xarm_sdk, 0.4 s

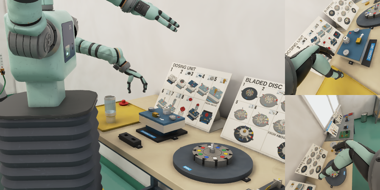R 405 -145 546, 61 66 -43, 58 -75 -33, 81, tips 13 -10 103, 18 89 104, 3 90 105. L 303 380 180, 3 -14 -99, -99 -10 -2, 58, tips 12 -4 105, 20 -75 106, 5 -75 106. Base. Camera 324 -1212 610, 0 96 -27, 100 -1 -2
right.set_servo_cartesian([404.5, -144.7, 546.1, -142.7, -57.1, 4.9])
right.set_gripper_position(850)
right.move_thumb(12.6, -10.3, 103.3)
right.move_index(17.8, 89.0, 104.3)
right.move_middle(3.4, 89.6, 105.3)
left.set_servo_cartesian([303.0, 379.8, 180.2, -178.9, -8.1, -84.4])
left.set_gripper_position(613)
left.move_thumb(12.5, -4.3, 104.7)
left.move_index(20.0, -75.1, 105.6)
left.move_middle(5.0, -74.9, 105.8)
base.move(0.0, 0.0, 0.0)

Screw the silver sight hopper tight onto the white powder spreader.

right.set_servo_cartesian([404.3, -144.7, 546.2, -142.8, -57.1, 4.9])
left.set_servo_cartesian([216.8, 413.9, 196.3, -179.6, -2.8, -95.1])
left.set_gripper_position(745)
left.move_thumb(12.5, 2.8, 104.7)
left.move_index(20.0, -81.4, 105.6)
left.move_middle(5.0, -81.0, 105.8)
base.move(-0.2, -0.1, 0.0)
